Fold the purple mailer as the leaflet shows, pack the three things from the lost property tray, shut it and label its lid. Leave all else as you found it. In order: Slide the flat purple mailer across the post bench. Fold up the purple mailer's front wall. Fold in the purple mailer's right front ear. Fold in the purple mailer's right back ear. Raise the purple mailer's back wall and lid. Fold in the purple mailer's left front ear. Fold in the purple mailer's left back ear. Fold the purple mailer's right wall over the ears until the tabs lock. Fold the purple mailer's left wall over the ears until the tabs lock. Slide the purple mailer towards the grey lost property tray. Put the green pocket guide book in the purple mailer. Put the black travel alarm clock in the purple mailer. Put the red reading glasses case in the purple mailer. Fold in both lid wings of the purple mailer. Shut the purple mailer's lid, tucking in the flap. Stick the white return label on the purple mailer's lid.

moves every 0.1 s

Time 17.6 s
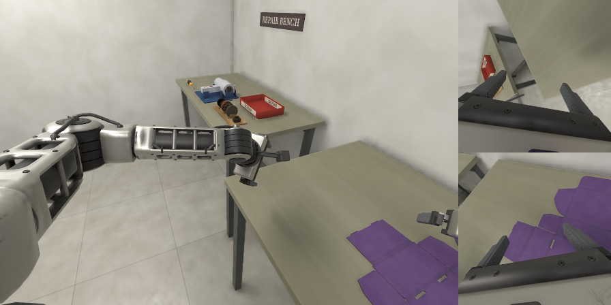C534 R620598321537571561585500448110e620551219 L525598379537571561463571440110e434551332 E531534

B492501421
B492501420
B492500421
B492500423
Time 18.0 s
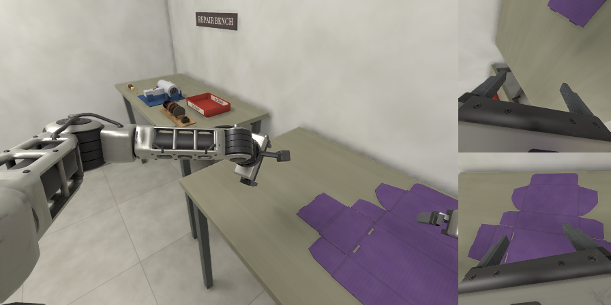C534 R620598321537571561585500448110e620552223 L525598379537571561463571440110e432551330 E531534

B492501426
B492501430
B493500435
B494500442
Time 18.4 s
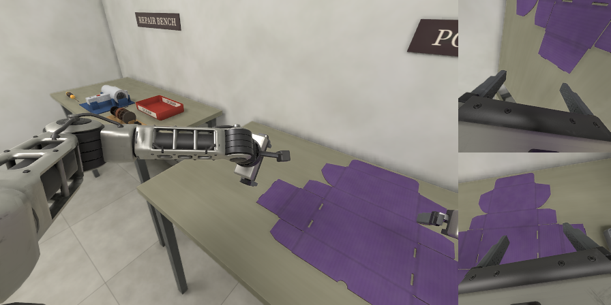C534 R620598321537570561585500448110e620552222 L525598379537571561463571440110e432551331 E531534

L500500500 B495500449
B496500458
L499500500 B497500467
R499500501 L499500500 B497500477
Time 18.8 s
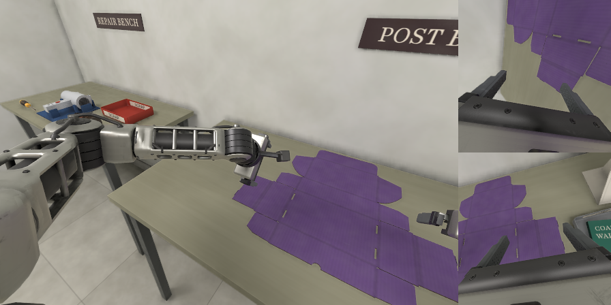C534 R620598321537571561585500448110e620552220 L525598379537571561463571440110e434550331 E531534

B498500487
R499500501 L498500501
hold
R500500501
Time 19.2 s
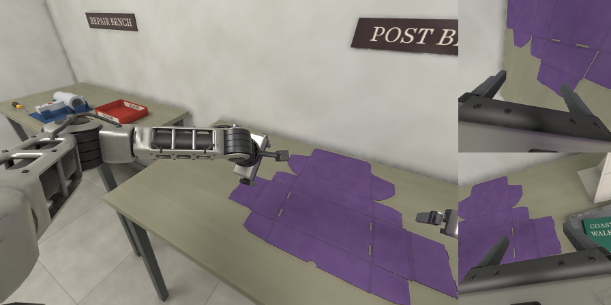C534 R620598321537571561585500448110e620552219 L525598379537571561463571440110e434550332 E531534

hold
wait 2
E494503
E473513
E443529
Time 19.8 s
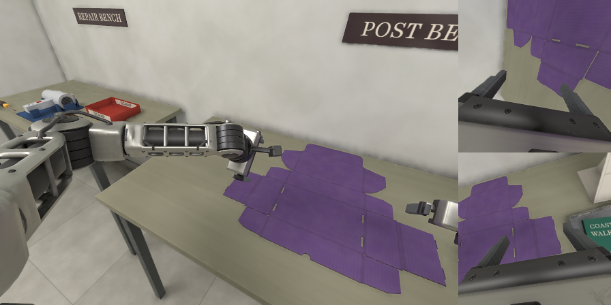C536 R614598328533571563588500453110e620551226 L516598380533571563467571438110e428550328 E527536

E414543
E400550
E407547
E435533
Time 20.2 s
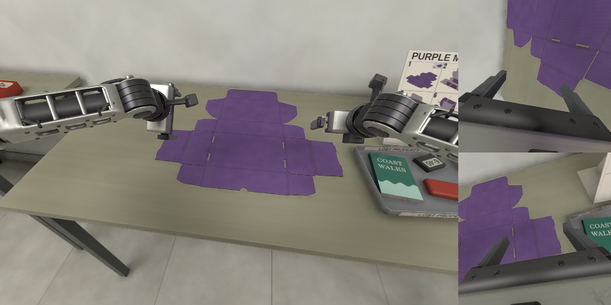C547 R568594367507571571600500491110e612547275 L457594377507571571494571430110e396546295 E505547

hold
hold
hold
hold
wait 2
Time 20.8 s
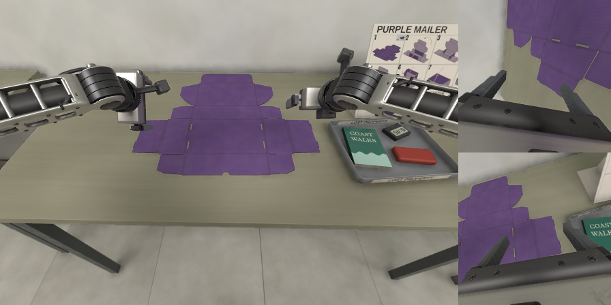C550 R557593372501571571600500498110e609547284 L446593373501571571499571430110e392545287 E500550

R499507512500500500474 L499507512500500500474
R498515524500500500460 L499514523500500500460
R498519529500500500460 L499519529500500500460
R498519530500500500460 L498519530500500500460
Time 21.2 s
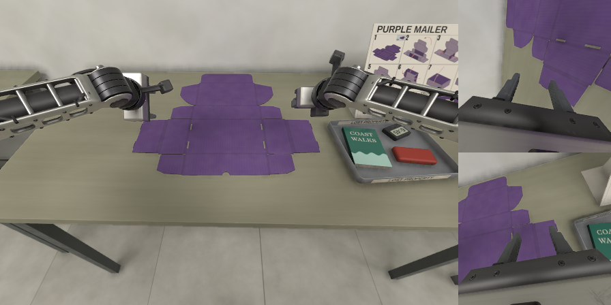C550 R556598380501571571600500498056e604549288 L445598382501571571499571429059e396548290 E500550

R498518530500500500465 L498518530500500500462
R498518530500500500470 L498519530500500500469
R498520532 L498520532
R497522533 L498522533
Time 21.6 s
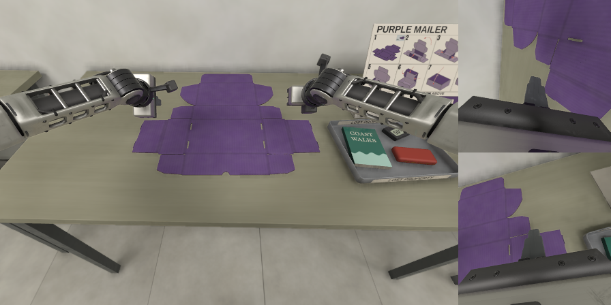C550 R556605392501571571600500498000e592553295 L445606393501571571499571429000e407551297 E500550

R497530530e462509515 L498530530
R498537524500499500500e459511513 L498538524
R500538515 L498539514
R501536505 L499536505
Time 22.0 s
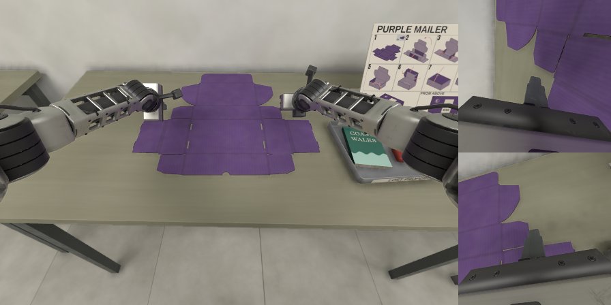C550 R555621404500571570600500499000e576558301 L444621405501571571499571429000e423558302 E500550

R501528501 L499528501
R500520500 L500519500
R500511500 L500510500
hold
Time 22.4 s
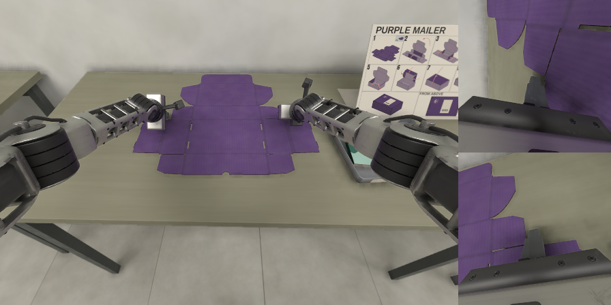C549 R555629406500570572600500499000e567562302 L444629407501570572499572430000e431562303 E500550

hold
R496504495 L504505496
R492501490 L507502490
R492501478 L508502478
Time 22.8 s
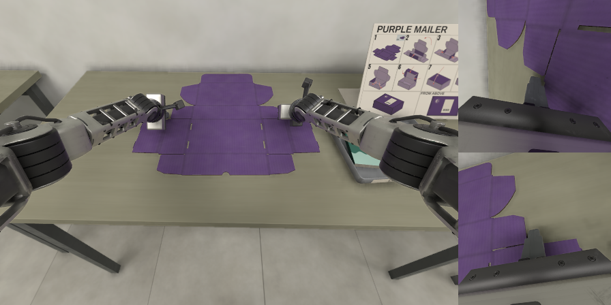C550 R554628403501570571600500499000e572562300 L444628405500570572499572430000e426562301 E500550

R495501469 L506502468e462498487
R499501466 L502502465
R500502466 L501503465
R500502466 L501503465
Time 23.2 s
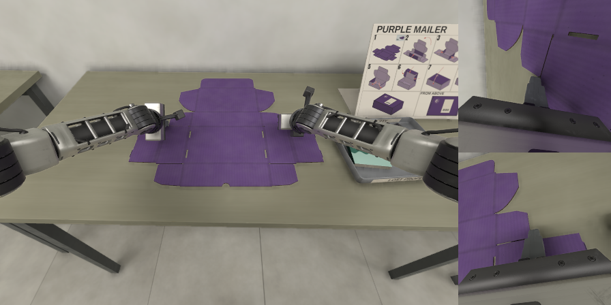C550 R553628390500570571600500499000e587563294 L446628392501570572499572430000e411561295 E500550

R500502466e525500485 L501503465
R500502466 L501504465
R500502466 L501504465
R500502467 L501504464
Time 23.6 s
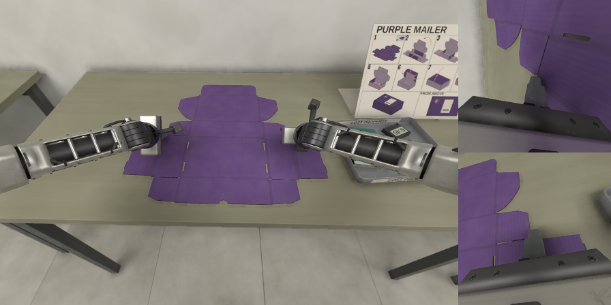C550 R553628376500570571600500499000e597564287 L446628378501570572499572430000e401562288 E500550

R500502467 L500504464
R500502467 L500504465
R500502469 L500504467
R500502479e508499493 L501503478
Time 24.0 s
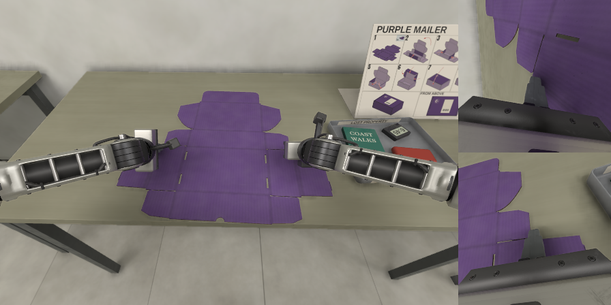C550 R552628363500570571600500499000e604565280 L446628364501570572499572430000e395563281 E500550

R500500492 L500501490
R503491502 L497492500
R504481505498500500522 L497483501498500500510
R494480500492501500500 L509480488497500500500
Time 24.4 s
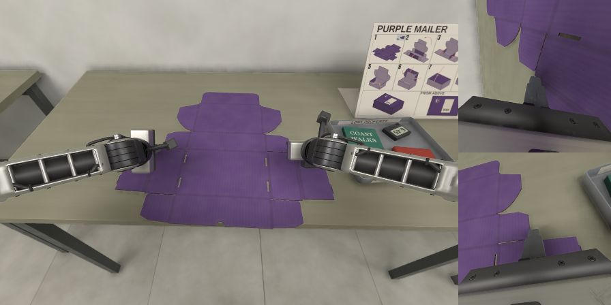C550 R553624361500571570600500499000e606562279 L445624362501571570499570429010e393561280 E500550

R481487492485501500540 L523486470494500500510e499493503
R474493489482500500522 L530490462493500500500
R473498488481499500526 L532492461492500500511
R473502487481499500500 L533497460492500500500
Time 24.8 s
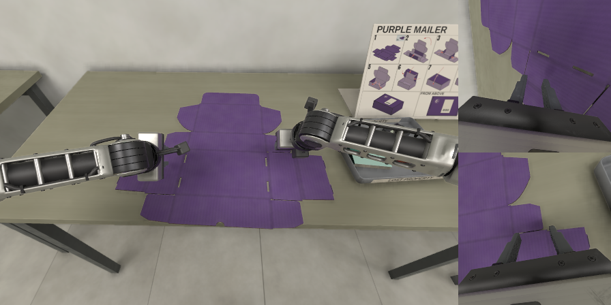C550 R544621357500586551600500499066e600558287 L457619347501578563499563422031e393560282 E500550

R473503487481500500522 L532499460492500500510
R474504487481500500500 L532501460492500500500
R474504487481500500522e472497518 L532500461492500500510
R474503487481500500500 L532501460492500500500
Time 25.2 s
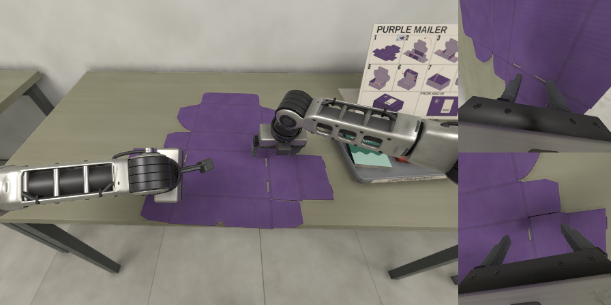C550 R534622352500596527600500499102e589558295 L469619332501584555499555416051e400565285 E500550

R476502487482500500500 L532501460492500500511e525513512
R485501492489500500500 L532501460493500500500e528514511
R495501498 L532501460493500500510e530515509
L532501460492500500500
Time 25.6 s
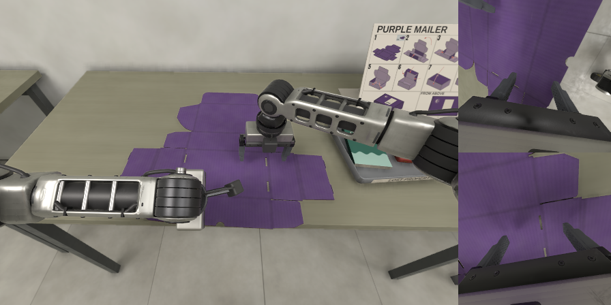C550 R525622348500600507600500499110e581558299 L483619314501589545499545411072e412571289 E500550

L530501463492500500500
L518500477
L506500492
hold
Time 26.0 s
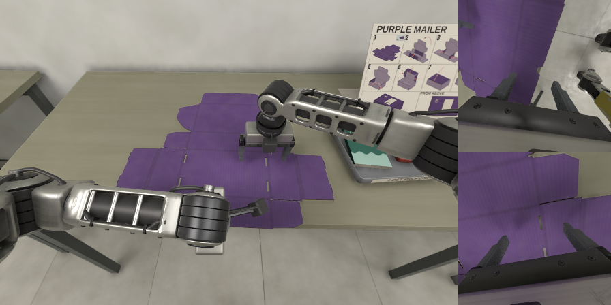C550 R525623348500600507600500499110e581558299 L492619301500593538499538407072e421576290 E500550

hold
hold
hold
R499510504500503500500
R498519508500506500500
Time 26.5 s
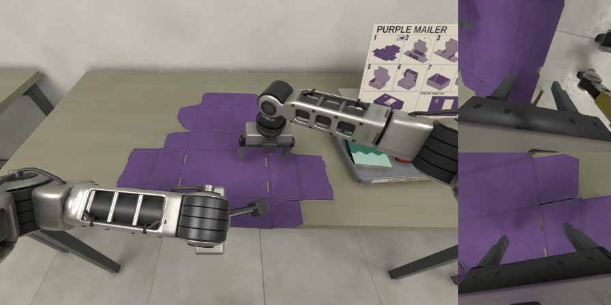C550 R525624349500600507600500497110e580559299 L493619301501593538499538407072e421576290 E500550

R498521506
R499516503500501500500
R500509500
hold
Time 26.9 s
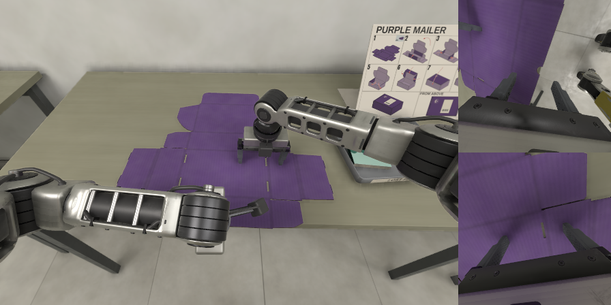C549 R525630351500600507600500494110e577561300 L493619302501593538499538407072e421576291 E500550

hold
R500505500
R500504500
R500503497500499500500
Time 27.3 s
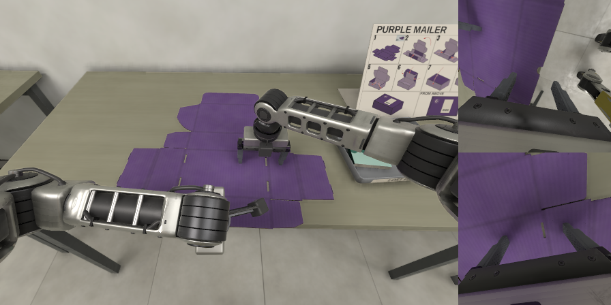C550 R525629351500600507600500494110e577561299 L493619302501593538499538407072e421576291 E500550

R499503493500498500500
R498504490500497500500
R498504490500497500500
R499504492
